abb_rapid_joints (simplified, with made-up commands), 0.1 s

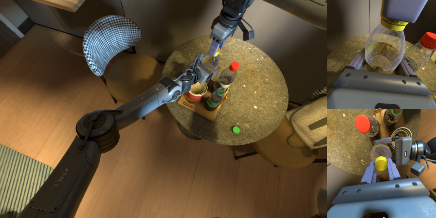R joints 113 26 -125 63 -77 30 88, 622 -295 1065, 0 1 -100, -58 81 1, 34. L joints 65 -11 -97 48 1 -7 -105, 628 -306 957, 53 -79 -31, -83 -56 0, 77. Torso joints 435. Base. Camera 216 -9 1542, 36 -6 -93, -17 -99 0
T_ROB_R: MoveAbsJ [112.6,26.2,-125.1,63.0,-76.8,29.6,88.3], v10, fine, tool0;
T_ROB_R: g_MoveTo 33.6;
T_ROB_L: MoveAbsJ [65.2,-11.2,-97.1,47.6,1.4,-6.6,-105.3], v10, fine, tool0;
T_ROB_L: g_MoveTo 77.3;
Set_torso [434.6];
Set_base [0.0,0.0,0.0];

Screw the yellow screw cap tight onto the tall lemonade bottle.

T_ROB_R: MoveAbsJ [113.0,25.7,-126.4,62.5,-76.2,31.5,78.0], v60, fine, tool0;
T_ROB_R: g_MoveTo 0.3;
T_ROB_L: MoveAbsJ [65.1,-11.2,-97.1,48.1,1.6,-7.7,-105.2], v20, fine, tool0;
T_ROB_L: g_MoveTo 75.1;
